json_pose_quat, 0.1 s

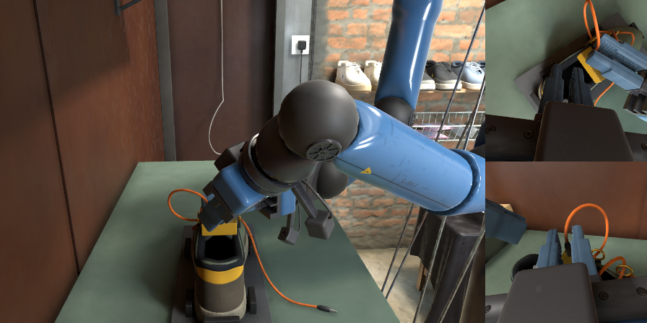R 588 148 163, 94 35 -2, 35 -94 0, 16. L 590 217 181, 41 -57 -71, -75 -65 9, 12. Base. Camera 622 698 431, -13 -93 -34, -99 14 0
{"right": {"position": [0.588, 0.148, 0.163], "rotation": [0.125, -0.703, -0.127, -0.688], "gripper": 0.016}, "left": {"position": [0.590, 0.217, 0.181], "rotation": [0.192, 0.849, -0.371, 0.325], "gripper": 0.012}, "base": [0.000, 0.000, 0.000]}

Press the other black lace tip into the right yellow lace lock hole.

{"right": {"position": [0.583, 0.146, 0.162]}, "left": {"position": [0.584, 0.217, 0.181], "rotation": [0.192, 0.854, -0.364, 0.318], "gripper": 0.018}}
